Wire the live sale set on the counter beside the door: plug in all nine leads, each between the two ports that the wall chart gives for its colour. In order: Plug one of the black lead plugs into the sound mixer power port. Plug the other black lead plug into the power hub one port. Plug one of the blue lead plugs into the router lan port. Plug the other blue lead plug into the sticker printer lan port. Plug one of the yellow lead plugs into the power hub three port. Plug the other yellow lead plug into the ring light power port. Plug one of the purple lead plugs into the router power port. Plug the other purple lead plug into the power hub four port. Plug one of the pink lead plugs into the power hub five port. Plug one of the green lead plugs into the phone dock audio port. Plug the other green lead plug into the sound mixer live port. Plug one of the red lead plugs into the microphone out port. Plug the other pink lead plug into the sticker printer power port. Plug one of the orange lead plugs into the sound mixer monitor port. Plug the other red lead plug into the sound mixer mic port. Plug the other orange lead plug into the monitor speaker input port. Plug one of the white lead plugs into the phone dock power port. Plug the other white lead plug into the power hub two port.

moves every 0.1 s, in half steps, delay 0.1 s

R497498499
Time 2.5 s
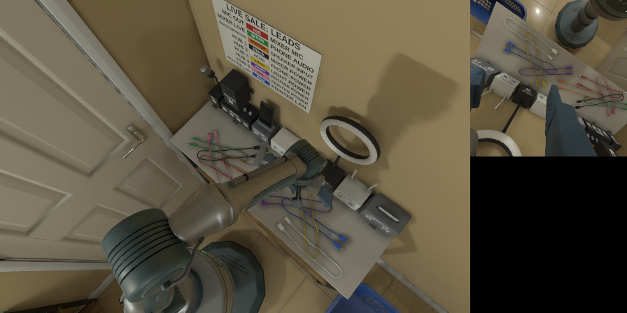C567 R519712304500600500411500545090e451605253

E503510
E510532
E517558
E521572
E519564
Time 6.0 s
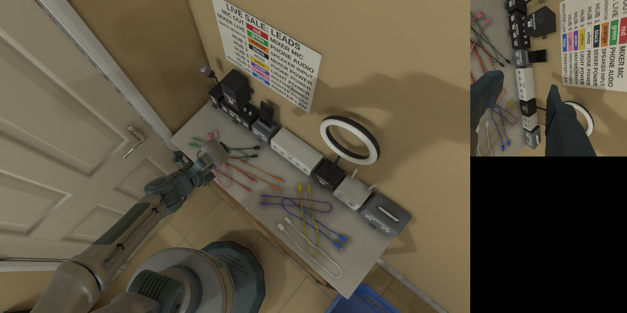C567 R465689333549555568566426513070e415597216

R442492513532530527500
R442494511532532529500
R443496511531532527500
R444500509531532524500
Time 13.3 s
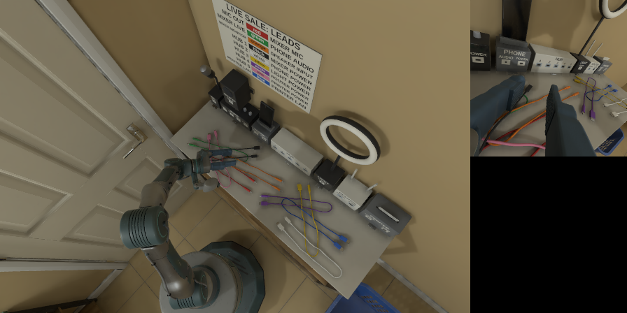C567 R465773356592535519523491403040e412683274

R580550545502522496500
R560546532499514497500
R538538518498508499500
R517520507498504499500
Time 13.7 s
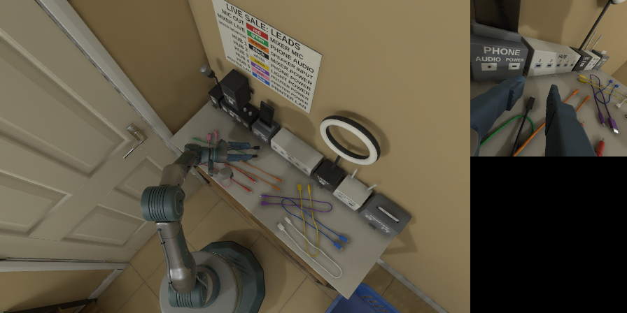C567 R480783364594533505509490401040e418694292

R504506501
hold
hold
R510512508502494501481
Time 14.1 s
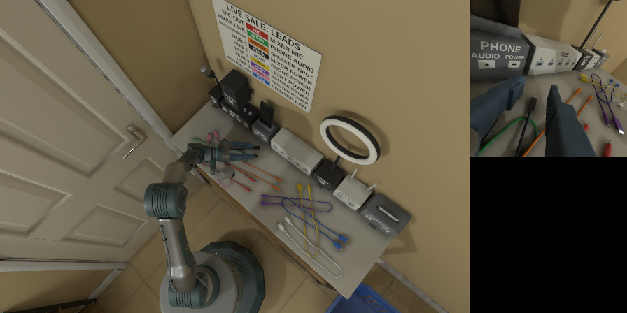C567 R481785365594533504507489401040e419697295

R518524518502490501500
R518530514500492500500
R512526503
R505522498
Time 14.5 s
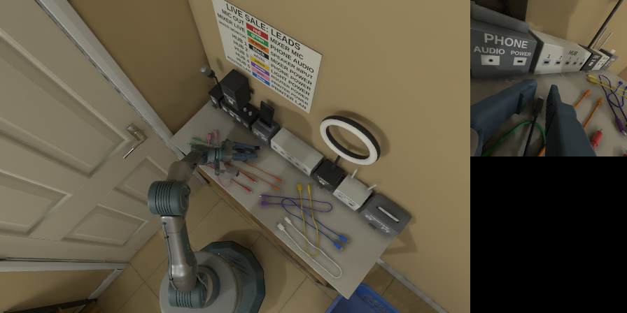C567 R484790368594533508512490401021e421699297

R505518498
R503520499
R501520498500500500479
R502518496500500500500
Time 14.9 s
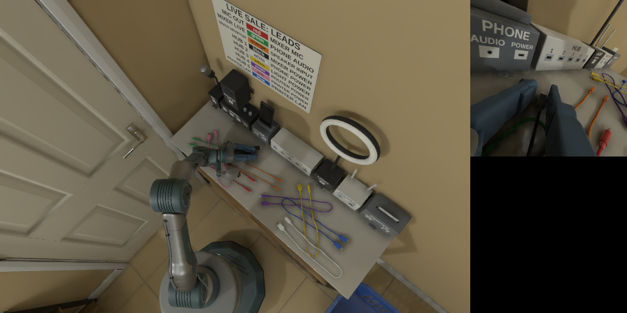C567 R484793368594533508512491401020e421701300

R502518496
hold
hold
hold
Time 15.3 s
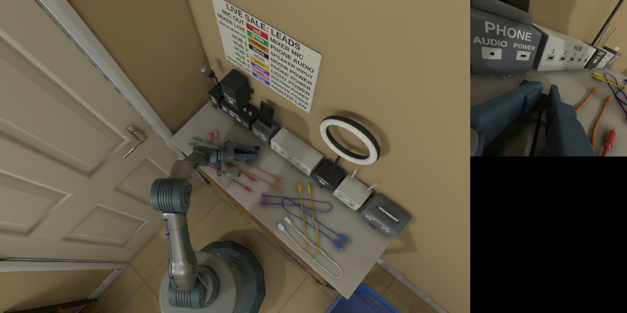C567 R484794369594532509512492401011e421702301

hold
hold
R505508487
R514500488
